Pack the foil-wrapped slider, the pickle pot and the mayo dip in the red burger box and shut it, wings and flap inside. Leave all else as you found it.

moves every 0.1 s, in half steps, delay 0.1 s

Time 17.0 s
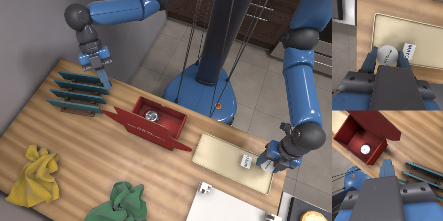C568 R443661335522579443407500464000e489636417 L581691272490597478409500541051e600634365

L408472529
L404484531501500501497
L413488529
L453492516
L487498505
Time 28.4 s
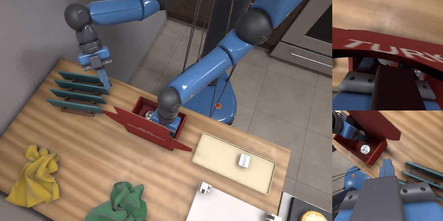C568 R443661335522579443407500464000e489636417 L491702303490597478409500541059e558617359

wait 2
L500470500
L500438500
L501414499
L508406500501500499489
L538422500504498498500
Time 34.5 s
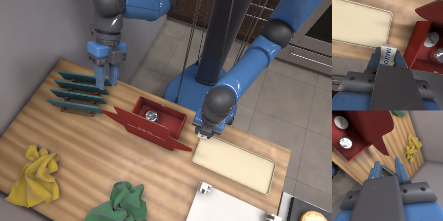C568 R449637323478581446439445443036e494636412 L525681300496599490408500539035e581630365

R512456478501488534500 L410494547
R511458480501488531500 L416498547500502500500
R511462483501488528500 L422500543
R509470487500492524500 L439502534
R507478490501494517500 L457502526
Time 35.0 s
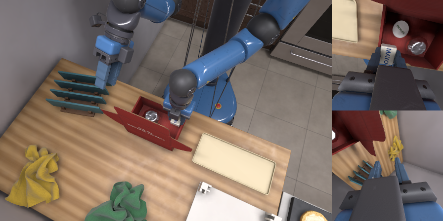C568 R452626318461573443464431437036e496635408 L502681313497599490409501540035e569626366

R504488496500496508500 L476500514
hold
hold
hold
hold
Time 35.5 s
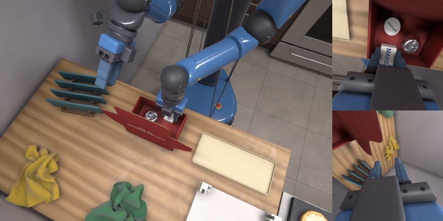C568 R453623317458570443469430436036e496635407 L498681315496599490409500540035e566624366

L500522500
L499548499500502500500
L499566499
L499570499
L500564500
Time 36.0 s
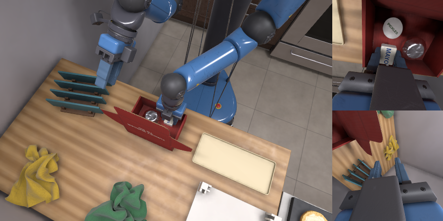C568 R453624317458570443469430436036e496635407 L497694315496599491409500541035e565624365

L501552501
L501536501
L500524503
L499512501
L500504500500500500508
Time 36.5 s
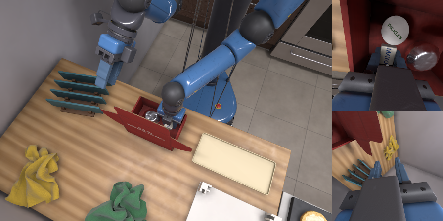C568 R453624317458570443469430436036e496635407 L497704315496599491409500541035e563622364

hold
hold
hold
hold
hold
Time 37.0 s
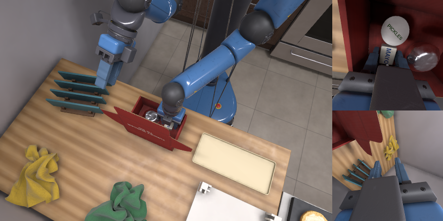C568 R453624317458570443469430436036e496635407 L497704315496599491409500541043e563622364

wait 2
L500472500
R501502499501500501500 L500440500
R509512484502504504500 L504416498
R519526468503508508500 L508406494499500501460
R525534458503510511500 L521414484492502506460
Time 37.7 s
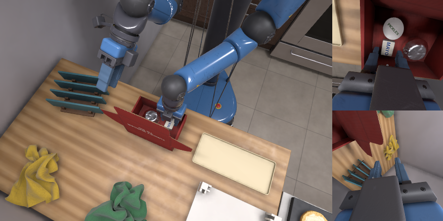C568 R455627314454570445470430436036e498635406 L498687314495599490409500541043e566625366

R525536455503510511500 L536430473483506512460
R523530461505508510500 L550448464477508516464
R517524472503506508500 L558458455472510518500
R508528483 L562464454470510518500
R500532489 L559466454468510520500
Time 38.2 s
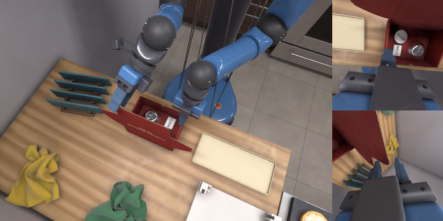C568 R459635304445567451471429436036e500634403 L511673304479593470413496548000e583633374

R495528493 L551468454470510521500
R496522496 L542470452471510520500
R500516500493500502500 L532474451470510518500
R503510506485500508500 L521480451468510520500
R506508514476500511500 L512484451470510521500
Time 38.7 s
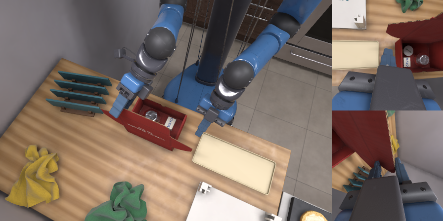C568 R459640303444565448472426439037e501635405 L521666293461578451418495557000e594637380

R508506518471500514500 L502486450471510520500
R506508520467500515500 L492490452471510520500
R505508518464500516500 L484492453470510521500
R506510517465500517500 L480494454470510521500
R505510515465500517500 L475496453471510520500
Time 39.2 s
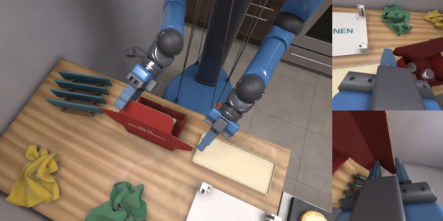C568 R461641308437538432483408464037e503638423 L520663280442552437425497566000e598637383

R505510513467500515500 L467500448479506514500
R505512515467500515500 L460502444488502508500
R511528524471500514500 L458506451494502503500
R515546533479500511500 L465508465
R515554531489498506500 L478504482
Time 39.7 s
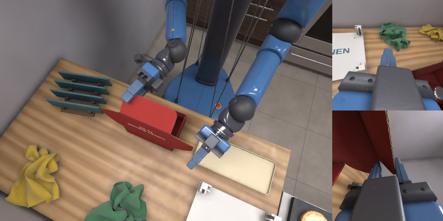C568 R464647315434507426497400494036e504638438 L510663265435538433428500570000e591634371

R511554521
R505544510
R501536501 L501498501
R497528494
R495522490
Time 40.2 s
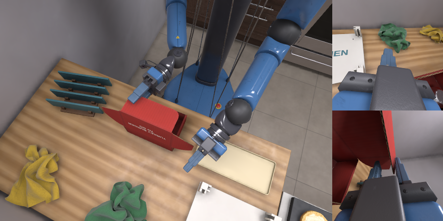C568 R465659317434504425498400496037e504638439 L509663265436538434428500570000e590634370

R495514490
R497506492
R500492497500500497500
R503480506498500490500
R506474517495498482500
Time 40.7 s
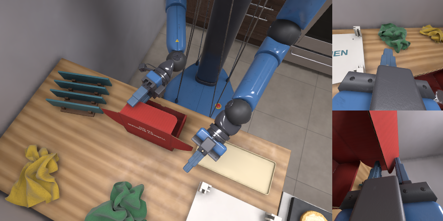C568 R465658316434506425495400497036e504638438 L509663265436538434428500570000e590634370

R507474528495496473500
R502480545493496469500
R495488558492496465464
R477500563491496462500
R463506555493498466500
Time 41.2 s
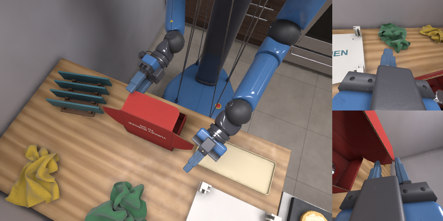C568 R464655329441520422465406502036e506635454 L509663265435538434428500570000e590634370

R472504534494498480500
R491500510
hold
hold
hold
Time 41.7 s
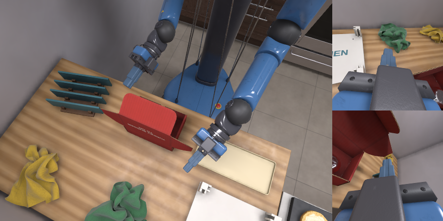C568 R460655333444523420457410504000e510634457 L509664265436538434428500570000e590634370

hold
hold
R489504503501500490500
R476508508504500481500
R468510508503500476500
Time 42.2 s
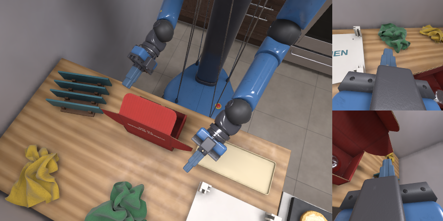C568 R457656334446528421451413503000e512634457 L509663265436538434428500570000e590634370

R465512508502500472500
R463510507502500469500
R465510506504500466500
R466512501504500466500
R467512497503498465500
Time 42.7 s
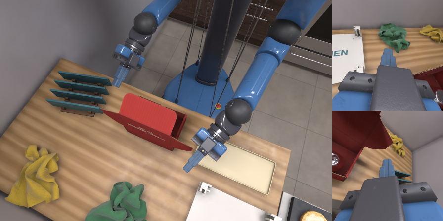C568 R447659335456544422428431501000e516635449 L509663265436538434428500570000e590634370

R468510490500498465500
R468508484494498465500
R469506480490500466500
R469504474487500469500
R473502467485500469500
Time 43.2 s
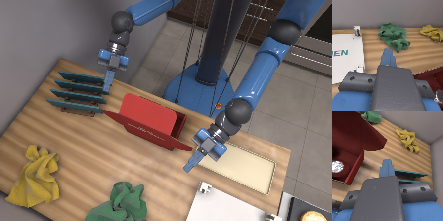C568 R439661330473551418410458503000e510638436 L509663265436538434428500570000e590634370

R476502461486500468500
R478502456486500468500
R480500454486500468500
R484500453486500468500
R487500452485500469500
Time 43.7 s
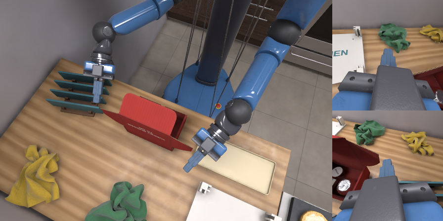C568 R433662318488545411401488507000e499638425 L509663265436538434428500570000e590634370

R489504447486500476500
R489506435490500488500
R493506437493500496500
R498506449
R502504469
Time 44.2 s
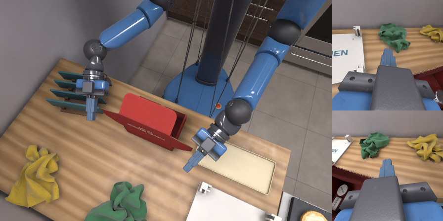C568 R431663302493538408400500508000e490636415 L509664265436538434428500570000e590634370

R500500489
R500498500
hold
R501498501499500499500
hold
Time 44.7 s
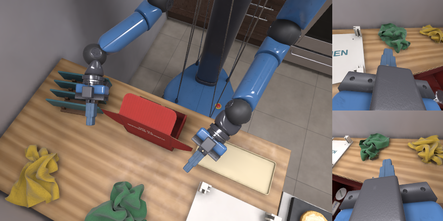C568 R431663301493538408400500508000e489636414 L509663265436538434428500570000e590634370

R503500500 L499500501
R511500500 L496500510
R519500504 L495500520
R522500512 L498500526
R524500522 L504500531
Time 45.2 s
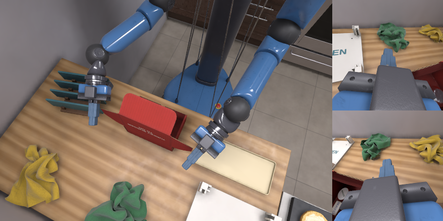C568 R434664302493538408400500508000e491636416 L508664268436538434428500570000e591635373

R525498526 L506498535
R528500526 L500500538
R531500523 L496500540
R532502521 L494500538
R532502519500504500500 L492500536500496500500
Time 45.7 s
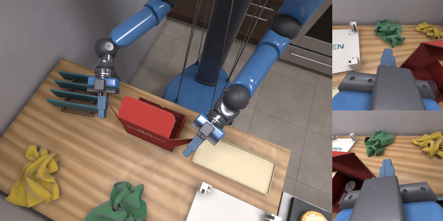C568 R441664309493538408400500508000e498638423 L509664278435538434428500570000e595637380

R532500516500508500500 L491500533500492500500
R532500513499510501500 L490502532500490500500
R532500510499512501500 L486502530500488500500
R531500504500512500500 L483500528500488500500
R528500502500510500500 L481500523500488500500
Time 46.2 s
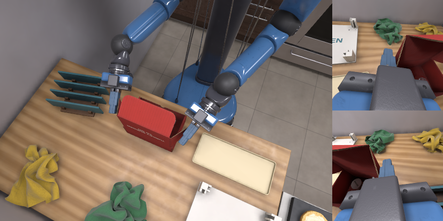C568 R449664312485537408401500516000e504638430 L506664286441538429423500564000e597637384

R525498499500508500500 L482498516500490500500
R520498496500506500500 L485498511
R514498497 L488496508
R510498498 L490496507
R509498502 L498498509
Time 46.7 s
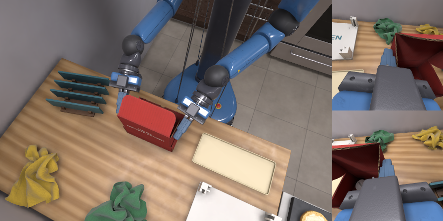C568 R455664311480537409402500522000e506638434 L501664290445538425419500559000e595637385

R507502510500496500500 L503502511500504500500
R509506519501484499500 L506506520500516500500
R512508525501472499500 L509508525501526501500
R514510526506468500500 L514510526506532497500
R512510525510466501500 L514512526507534493500
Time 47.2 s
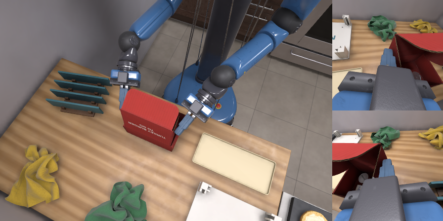C568 R457665316496539408400500505000e508638434 L504665295434540436430500571000e600638388

R512514525513466501500 L511514526507534490500
R512518525514468499500 L508518527508534488500
R512522525514472499500 L508520527508530488500
R511524524514480502500 L509522525507522490500
R509526522513490504500 L509526525507510490500
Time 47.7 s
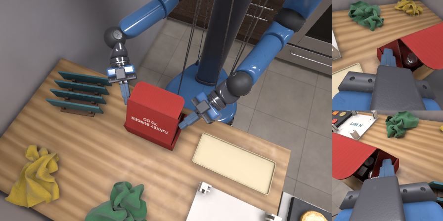C568 R460670323519550416402500478000e505638430 L507670302424550459452500588000e602638389

R509526522513496504500 L509528522507502487500
R509528519514500502500 L509530522507500487500
R508530518514500502500 L508528518505500488500
R506530514511500502500 L506528514507500490500
R505526510509500502500 L505526510504500493500
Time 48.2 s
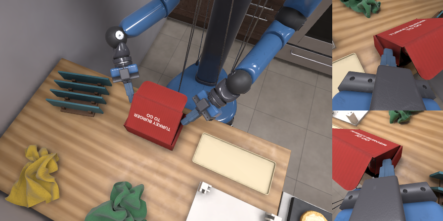C568 R462678329519560422403500476000e506638432 L509678307429560463453500588000e602638390

R505520507 L502520507
R502514504 L500514506501502499500
R500500500 L500500500
R498488496 L498488496500500500500
R497478492 L497478492
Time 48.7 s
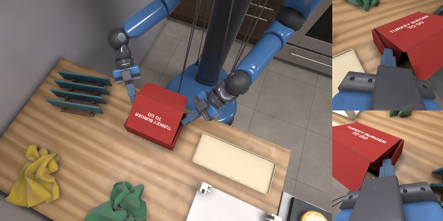C568 R463680329519562423403500476000e507638433 L510680308430562464453500589000e603638390

R493474490 L497474489
R491474489 L497474486
R491478492 L498478487
R491486495 L502486489
R490492499 L508492491
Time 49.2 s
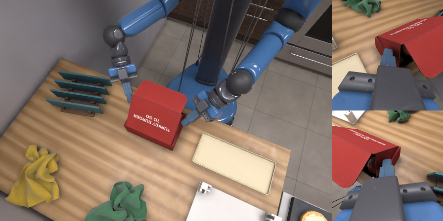C568 R461674327519562424403500476000e505638431 L509674305430562463453500588000e601638388

hold
R497498500
L500500500
hold
R500496506500502500500 L500498497503500500500
R505480521503510500500 L500496492508498500500
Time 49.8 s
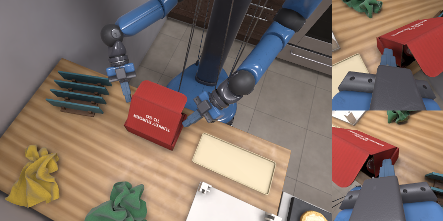C568 R459673327519562423403500476000e504638430 L510673304430562464453500588000e601638388

R512462541506520500500 L499494483517496499500
R518446560506528500500 L498490476525494499500
R522440567507534498500 L498486473530494500500
R529444560508536500500 L497486470533494500500
R539454547508534500500 L496486469534492499500
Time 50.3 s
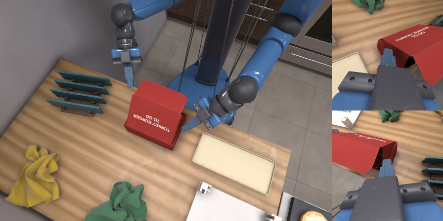C568 R464661341501566425400501500000e517636445 L510671298432568474450481584000e594636377

R558468526508532500500 L493488472534492499500
R574480506507530498500 L492488476533494500500
R580496487504524498500 L491490481531494499500
R580508473504520498500 L489490485531494499500
R581514466504518498500 L478492491531494499500
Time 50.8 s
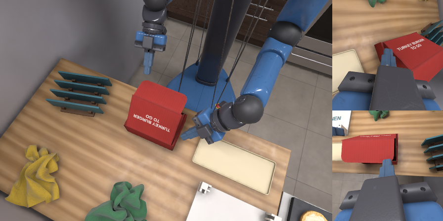C568 R482655344481571432404501527000e509633459 L508668292433574492444457571000e587631363

R582514464504518498500 L469496496531492499500
R570512469504516498500 L454500509533492500500
R553508475503512500500 L441504522533494500500
R531504487 L435506532533494500500
R513502498 L435506535533492500500
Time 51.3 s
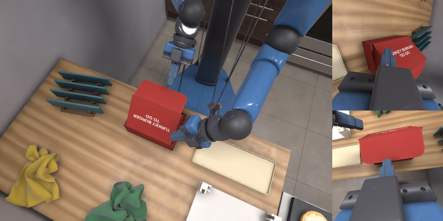C568 R500658336472573438409500541000e500636448 L496668294434574511440438551000e578624353

L443504532528494499500
L456504527523496499500
L475510524514496499500
L492514520
L502510513501500501500
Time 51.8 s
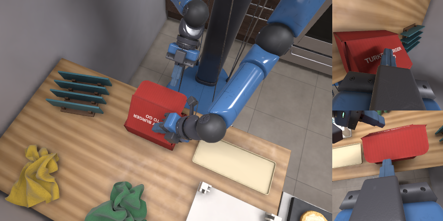C568 R500659336472573438409500541000e500636448 L484670301433571523437430534000e572620350

L503504506
hold
hold
R495508490
R491518481
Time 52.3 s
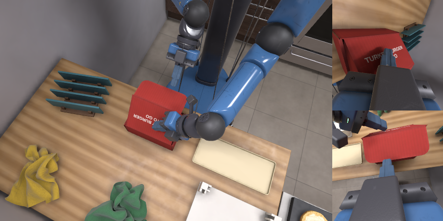C568 R501658336472573438409500540000e500636448 L484671303433570523438429534000e573621352

R492526482
R495530487
R497534489
R494538486
R491540483
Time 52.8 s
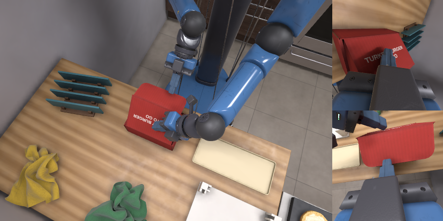C568 R499667331472573438409500540000e501637445 L484671303433570523438429534000e573621352

R491536481
R491532478 L500502503
R492530479 L500502503
R495536487 L502508507
R498542496 L505512510
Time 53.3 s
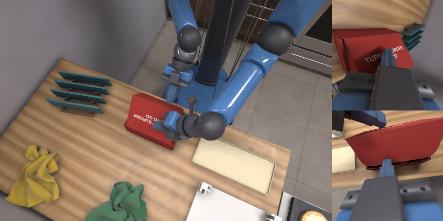C568 R496676326472573438409500540000e502637442 L484671303433570523438430534000e573621352

R500536500 L506510511
R500524503 L505510510
R500516503 L502508507
R501510501 L502504504
L502506504
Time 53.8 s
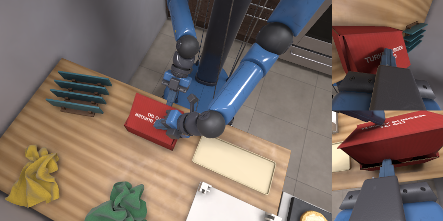C568 R496684326472573438409500540000e502638442 L485674305433570523438429534000e574623354

L503510506
L502514507
R501498501 L503516508
R505496510 L503518508
R508494521 L503520508
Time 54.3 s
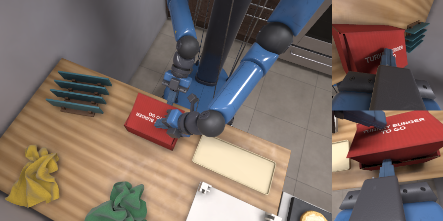C568 R497684326472573438409500540000e502637443 L486677307433570523438429534000e575624355

R507488534 L503520506
R505482545 L502520504
R497480544 L500516503
R490480534 L501514501
R491488519 L501512501
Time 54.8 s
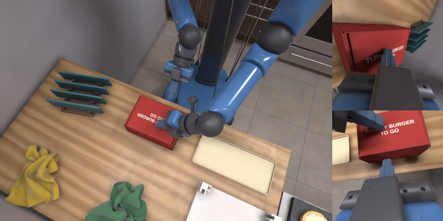C568 R497680336472573437408500540000e500635453 L486682308433570523438429534000e575624355

L500508500
L500504500
hold
hold
R485488508500502500540 L510474495
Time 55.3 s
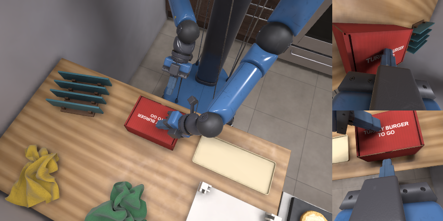C568 R497679338472573438409500540000e500635453 L486684308433570523438429534000e574624355

R468478517500502500540 L524446492500500500540
R456470524500500500540 L546432488500500500540
R450462527500500500540 L566430487500500500540
R451462526500500500540 L575436487500500500540
R454466523500500500540 L575444487500502500540
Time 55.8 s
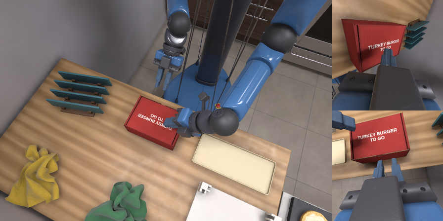C568 R486672343472573438409500541036e505633460 L498669305433571523438430534010e583628359

R461474519500500500537 L563456488500502500540
R472482512 L545468490500500500540
R485492505 L521484495501500501534
R494498503
L500500500
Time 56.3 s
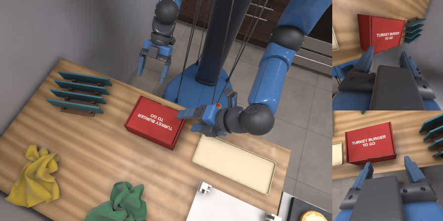C568 R479667347473573438409500541080e510632462 L510660303433570523438429534080e587630359

hold
hold
hold
hold
hold
